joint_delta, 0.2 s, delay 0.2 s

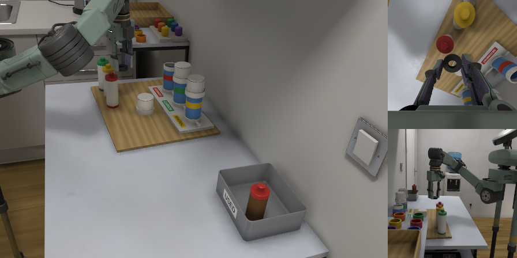R joints 56 116 -66 113 -57 99 -60, 604 64 183, 0 0 -100, 81 59 0, 40. Torso joints 612. Base. Camera 427 -1078 652, 32 78 -53, 94 -33 8

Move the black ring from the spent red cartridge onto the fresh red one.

R482483537540509517570492 B500500500
